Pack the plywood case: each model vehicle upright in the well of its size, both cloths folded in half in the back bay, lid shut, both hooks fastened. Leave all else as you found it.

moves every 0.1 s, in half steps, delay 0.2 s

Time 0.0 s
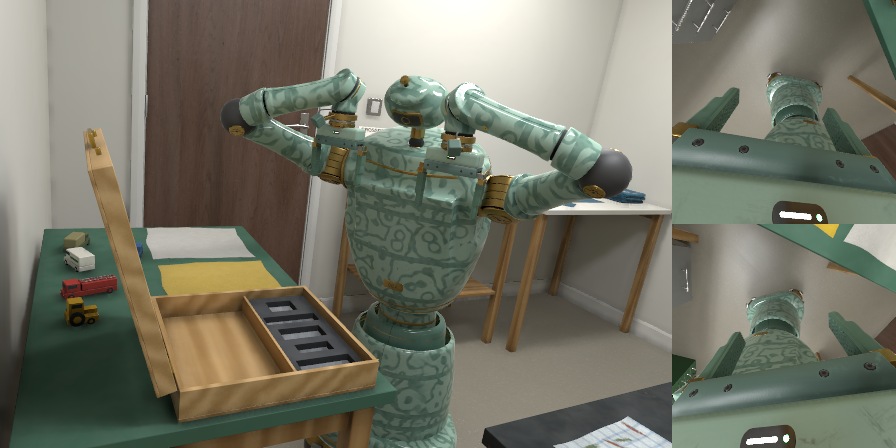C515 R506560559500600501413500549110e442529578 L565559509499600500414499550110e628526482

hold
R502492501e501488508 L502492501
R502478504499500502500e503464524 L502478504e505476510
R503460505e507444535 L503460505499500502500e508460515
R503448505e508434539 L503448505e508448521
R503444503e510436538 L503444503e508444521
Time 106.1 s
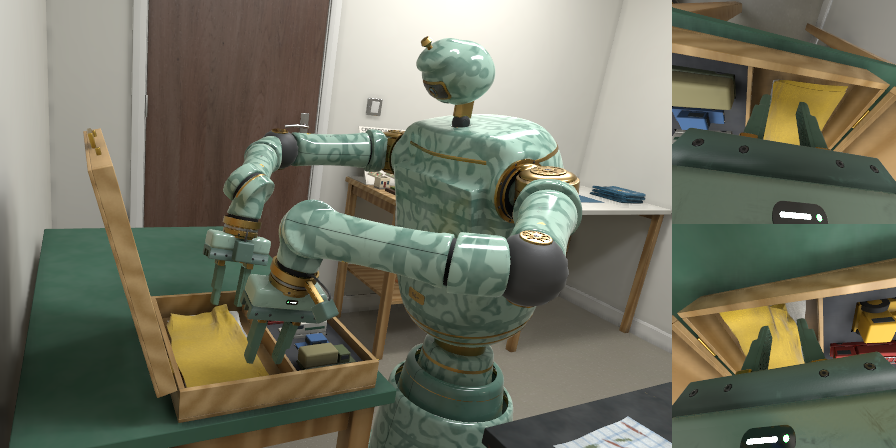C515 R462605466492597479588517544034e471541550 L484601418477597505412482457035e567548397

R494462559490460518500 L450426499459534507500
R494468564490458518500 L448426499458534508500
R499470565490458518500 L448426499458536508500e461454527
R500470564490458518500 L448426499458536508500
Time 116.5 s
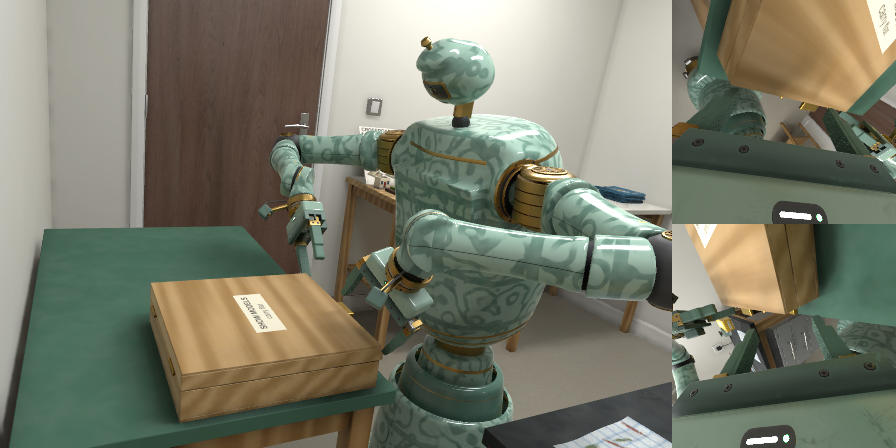C515 R500596498527567431470574560070e473550607 L524594441469581549439443555110e607542390

R506502490 L508500470526490504500
R505502491 L506498478519492503500
R505500494 L503498487509494502500
hold
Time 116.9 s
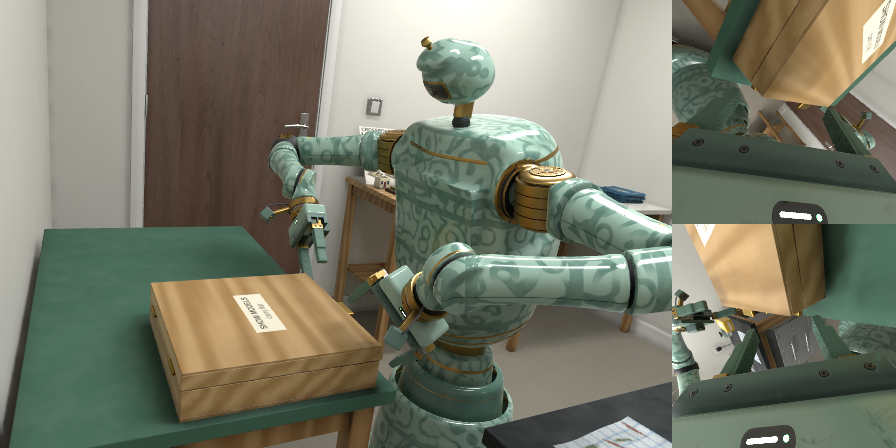C515 R502597495527567431470574560070e472551604 L526594434462569562438431537110e617543392

L502500501500500500500
R500500500 L502500501
hold
hold
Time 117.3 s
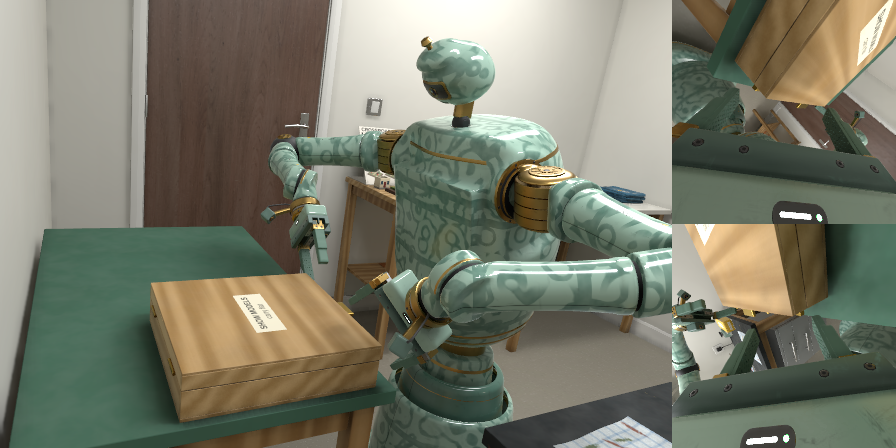C515 R502597495527567431470574560070e472551603 L526594433460567563438430535110e619543393

R509518484 L487512515
R516536466 L475526529
R517540459 L474530530500502500500
R515532465 L480524525
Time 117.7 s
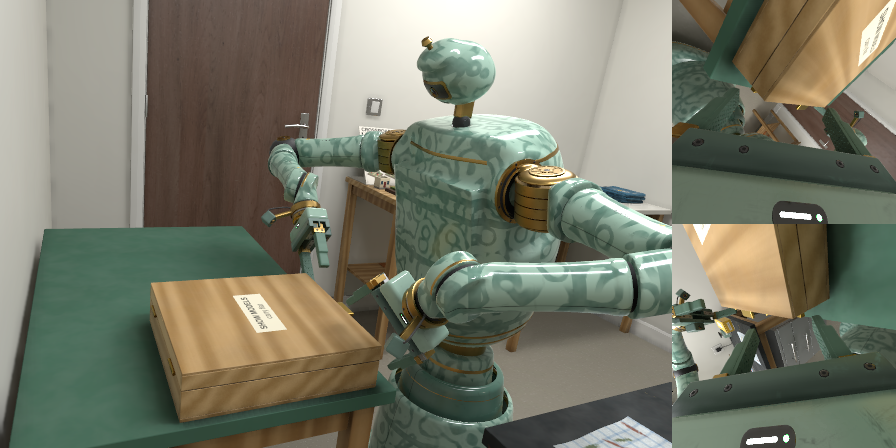C515 R504599492527567431470574560070e471552601 L525596435460567563438430535110e618543392

R515524471 L486516525
R512516474 L489508522
R509500484 L494492513
R504484493 L492480512
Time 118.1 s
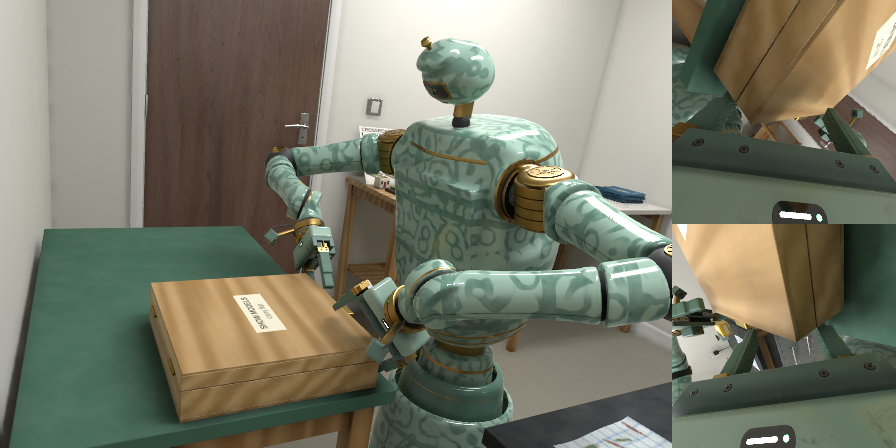C515 R507606485527567431470574560070e470558592 L521601440461567563437431536110e611546391

R504472493 L492474512
R507470492 L492474515
R508470491 L495476512
R508472491 L492476515
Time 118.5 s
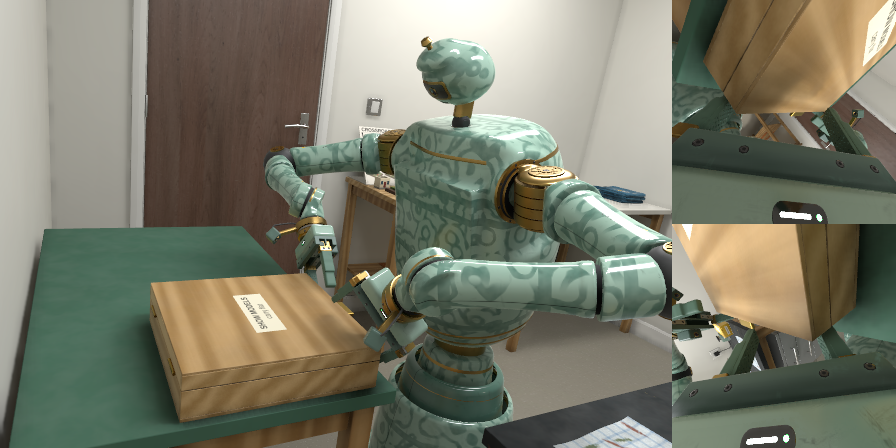C515 R507603483527567431470574560071e470558589 L520597441462568563437431536110e610546391

R508474488 L490476518
R508476485 L491480516
R509480484 L494484513
R509484484 L494488513
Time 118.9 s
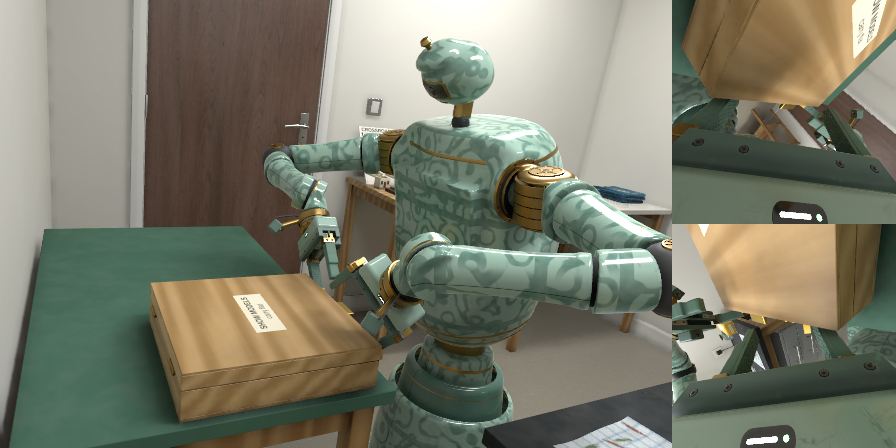C515 R508598481527567431470574560070e469556587 L518592444461567563437431536110e609545391

R509488484 L494490513
R509490487 L495492512
hold
hold
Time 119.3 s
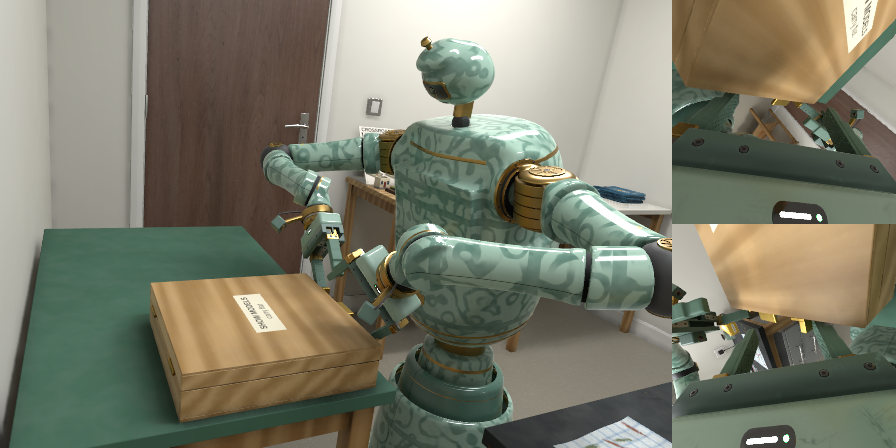C515 R510596478527567431470574560071e468555583 L517590447461567563438430535110e607545391

hold
R502498494
hold
hold
L503500497
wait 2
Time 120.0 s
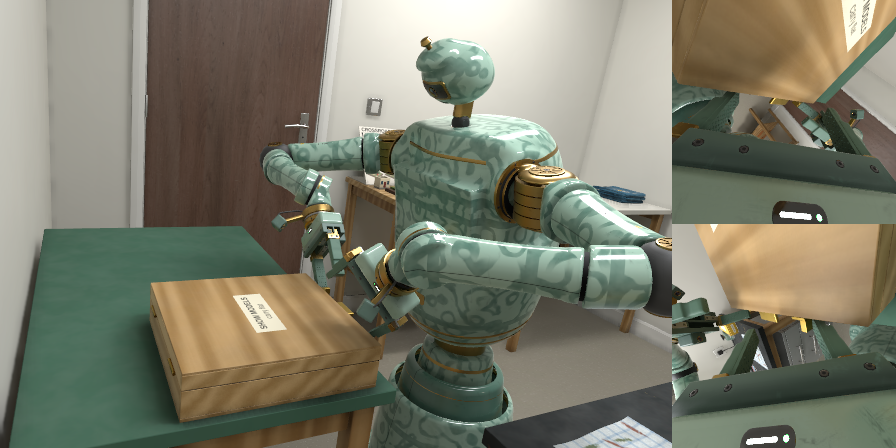C515 R510596478526568432470573561071e468554582 L517590448461567563438430535110e607545391

hold
R498484511 L510488485
R492470527 L519474469
R484458542 L524458460
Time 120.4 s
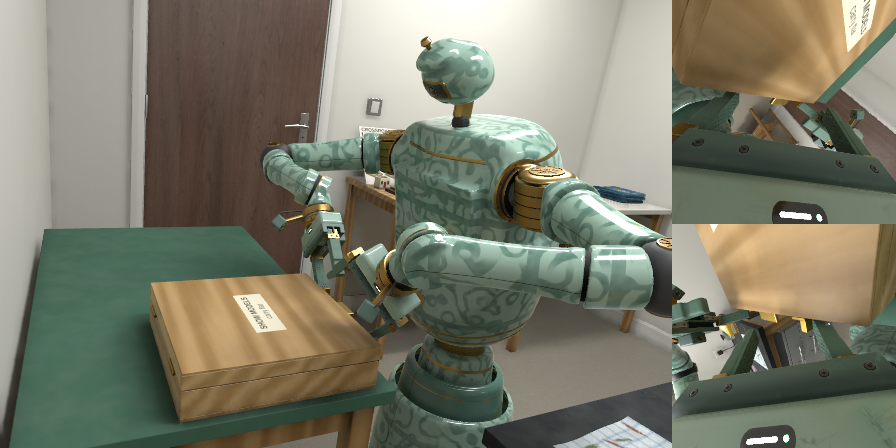C515 R510595478527568431470573561070e468554582 L517590447461567563438430535110e607545391

R482448548e504460556 L526448459
R481438552e507454562 L528440456
R482436551e511458560 L530438454
R486446543e510468552 L526446461
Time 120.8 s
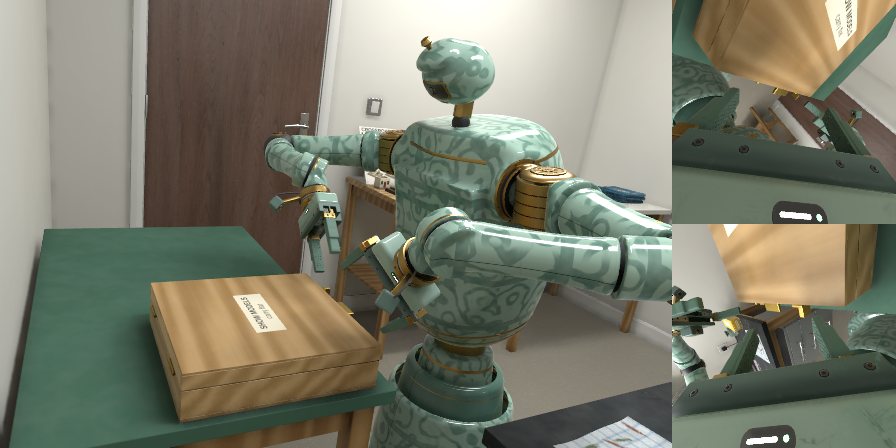C515 R506586487527567431470574560070e468549592 L522580438461567563438430535110e614542391

R489462533 L518460473
R493480517 L508480485
hold
hold
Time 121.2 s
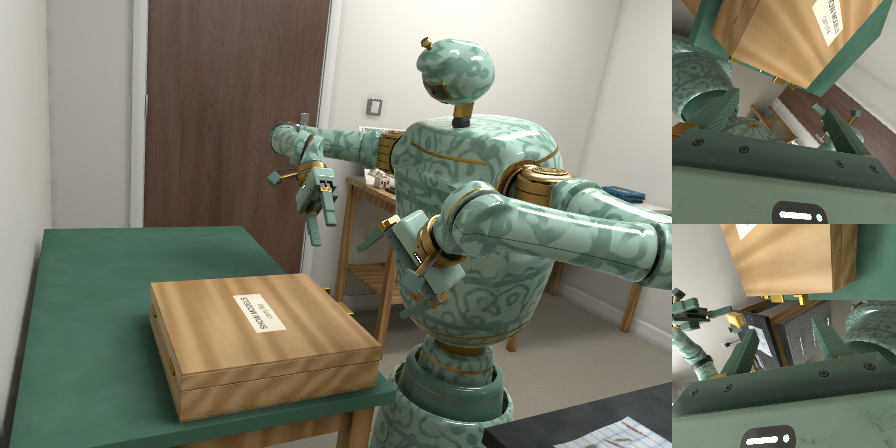C515 R503576495526567430470574560070e471542602 L527570431461567563438430535110e620539393

hold
hold
hold
L500500503
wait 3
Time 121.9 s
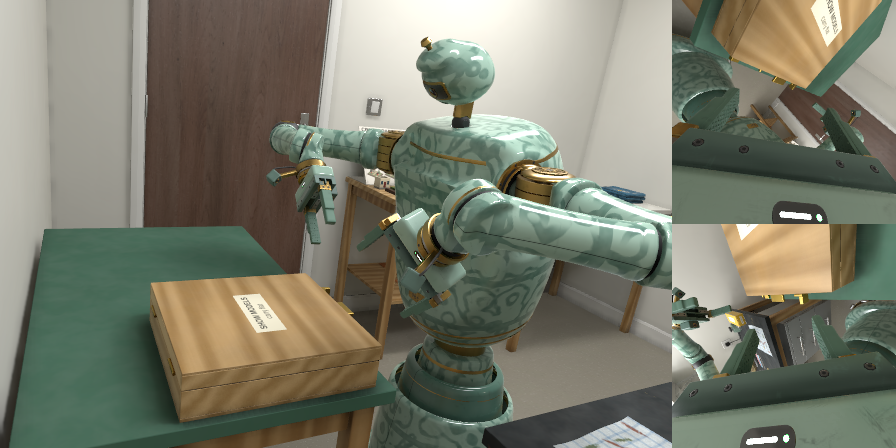C515 R503576495527567431470574560070e471541603 L527570431461567563438430535110e620539393

L500522503
L500550503
L500572503
L500580503
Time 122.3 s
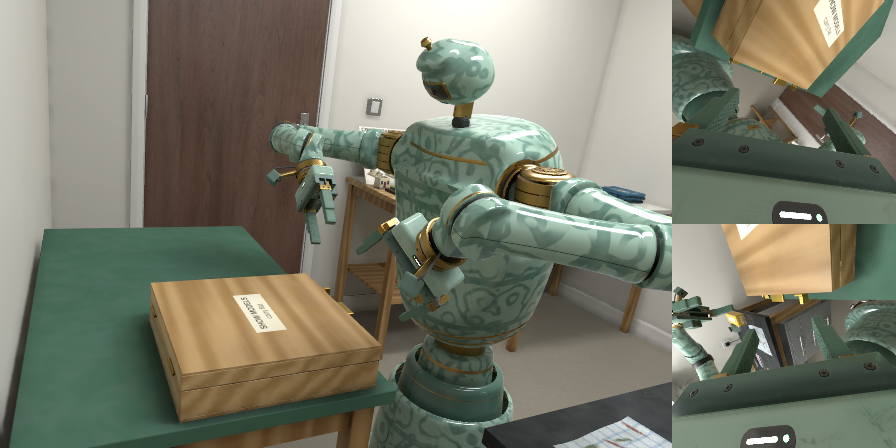C515 R503576495527567431470574560070e471541603 L527574431461567563438430536110e620540393

L500570503
R502498501 L500552503
L502526501
L502508501
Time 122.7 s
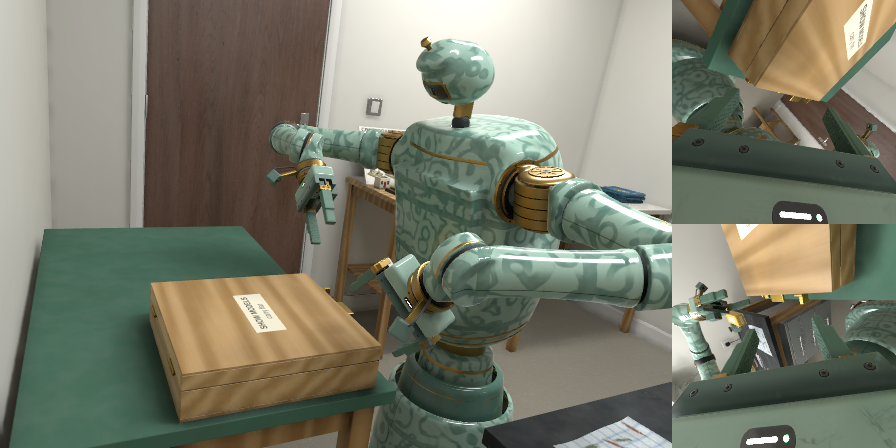C515 R503576495527567431470574560070e471541603 L526589432461567564438430535110e619542393

hold
hold
L492518512
L483538525e474506493
L481546531
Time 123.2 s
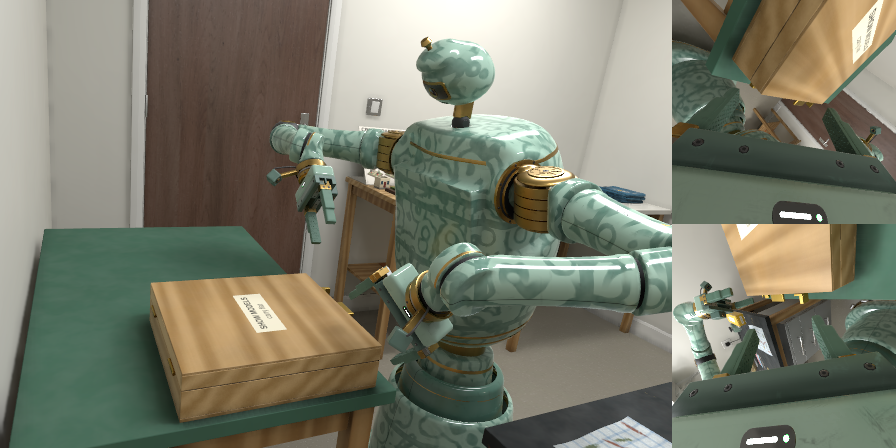C515 R503576495527567431470574560070e471541603 L526591432461567563438430535110e619543393

L481538528
L485530527
L487522524
L492512515
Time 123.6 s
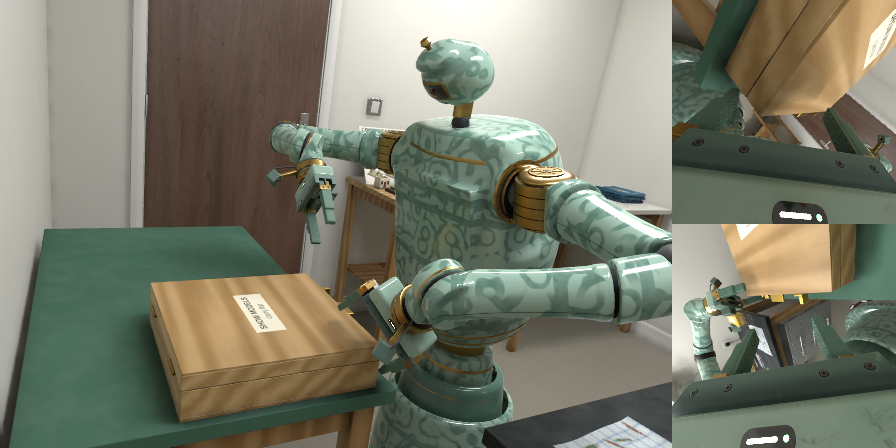C515 R503576495527567431470574560070e471541603 L522600437461567563438430535110e613545391

hold
hold
hold
hold
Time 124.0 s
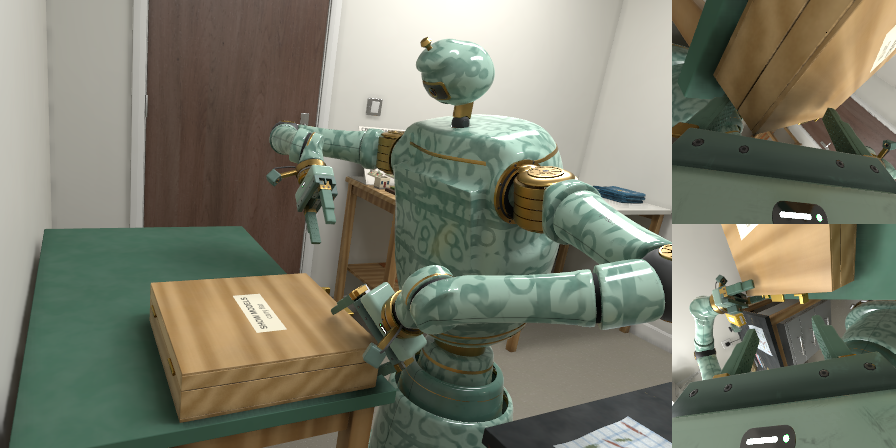C515 R503576495527567431470574560070e471541603 L520603440461567563438430535110e610547391

L499492504
L496484510
L496476510
L496470510
L494468510
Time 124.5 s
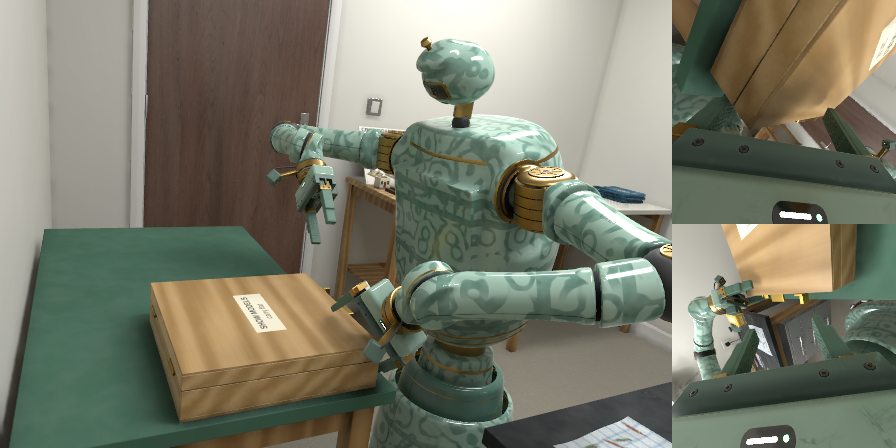C515 R503576495527567431470574560070e471541603 L520601441461567563438431536110e610546391

L492470512
L491472513
L491472516
L490476518
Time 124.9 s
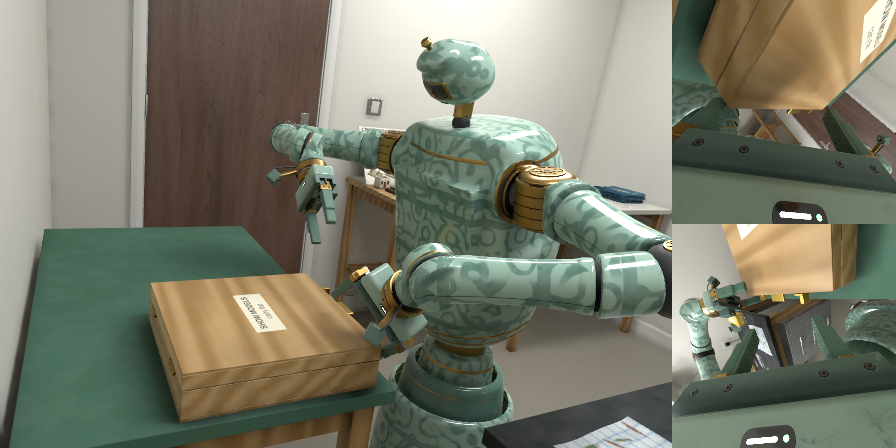C515 R503576495527567431470574560070e471541603 L520595443462568563437431536110e609545391

L490482518
L490486518
L490490518
L492494512
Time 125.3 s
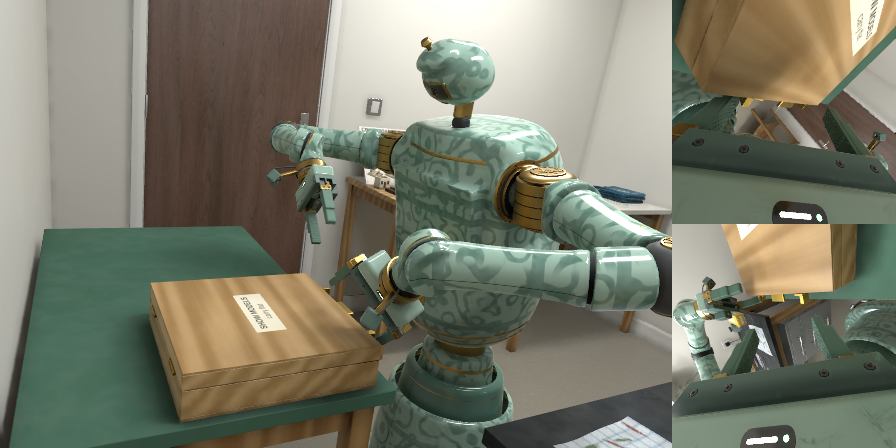C515 R503576495527567431470574560070e471541603 L518592446462568563437431536110e608544391

hold
hold
hold
L506486490
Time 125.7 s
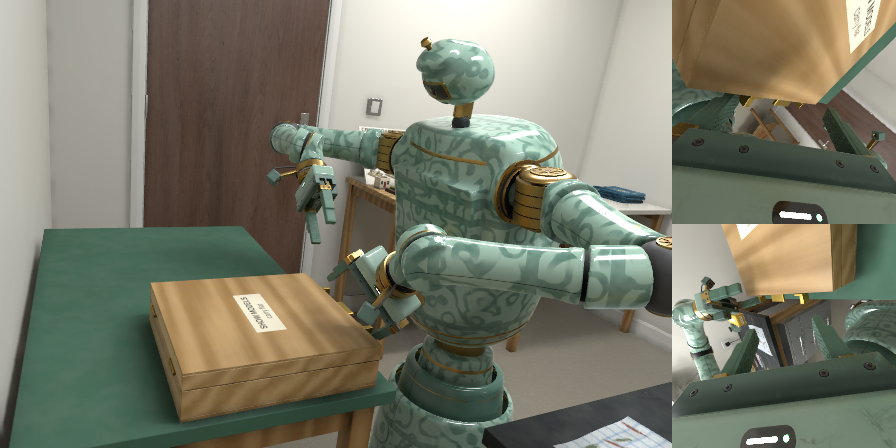C515 R503576495527567431470574560070e471541603 L517591447462568563437431536110e606544390

L517472472
L524458460
L527448457
L528440456
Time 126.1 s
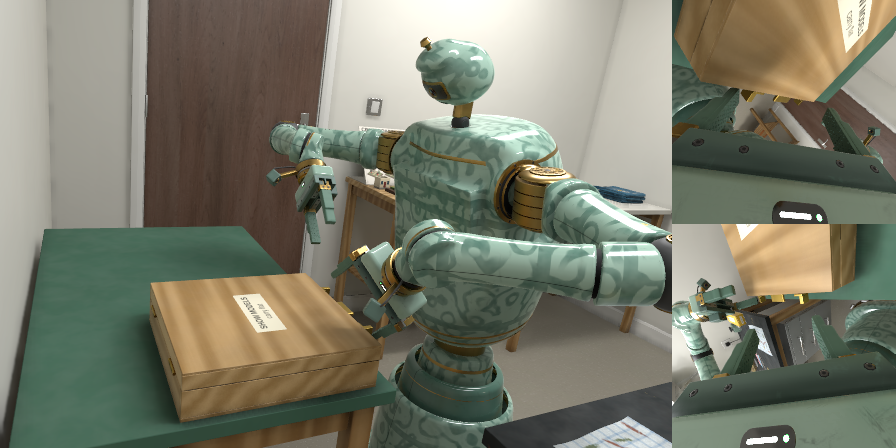C515 R503576495527567431470574560070e471541603 L519587443461567563438430536110e609543391

L528438456
L523448462
L517462472501500498500
L509478487
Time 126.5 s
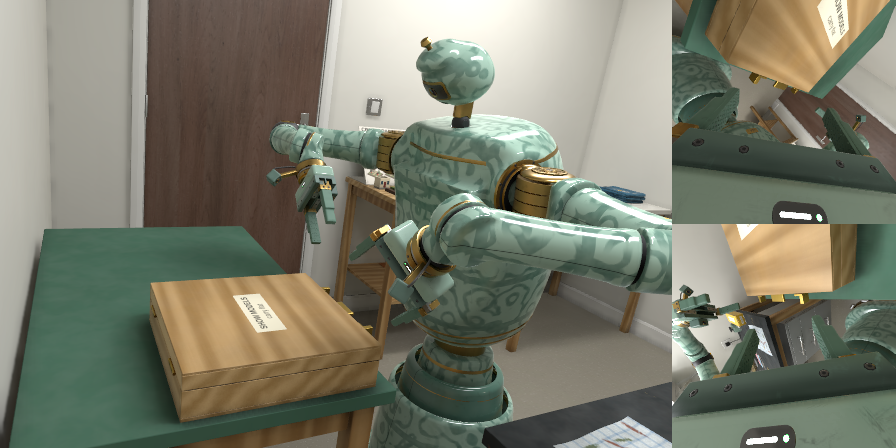C515 R503576495527567431470574560070e471541603 L525575434461567563438430535110e618540392

hold
hold
L500500500
hold
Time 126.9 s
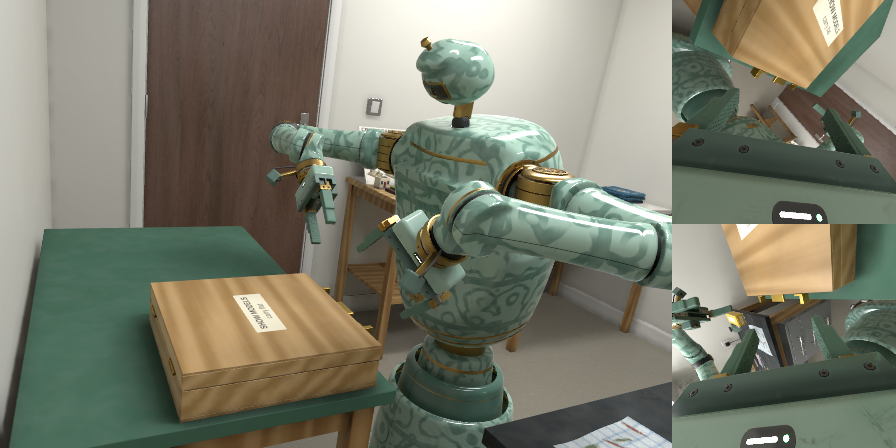C515 R503576495527567431470574560070e471541603 L527571431461567564437430535110e620539393

hold
hold
hold
hold
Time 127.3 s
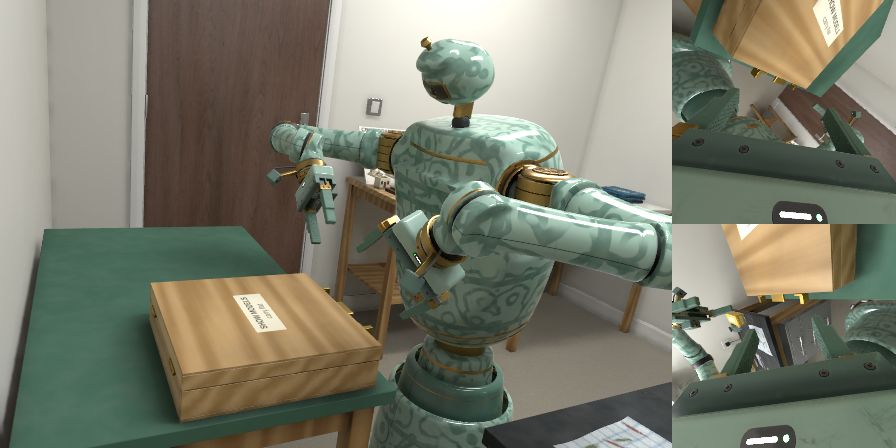C515 R503576495527567431470574560070e471541603 L527571431461567564437430535110e620539393

hold
hold
hold
hold
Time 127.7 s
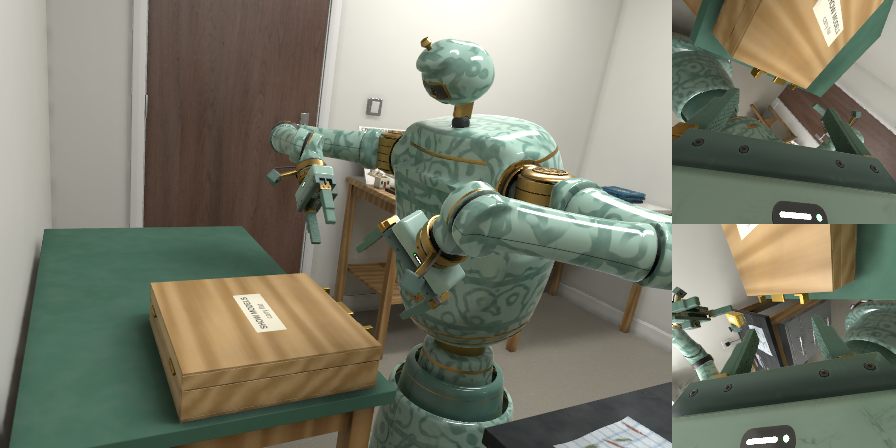C515 R503576495527567431470574560070e471541603 L527571431461567564437430535110e620539393

done
